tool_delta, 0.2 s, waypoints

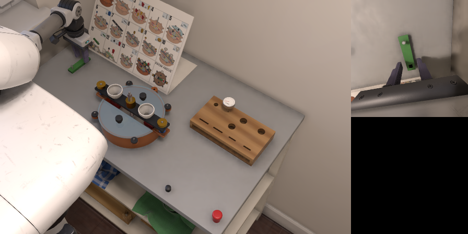R -355 1096 1128, 0 100 0, -78 0 62, 39. Base. Camera 1949, 0 80 61, 100 -1 0

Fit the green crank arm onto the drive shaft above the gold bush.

R500500516500500500500
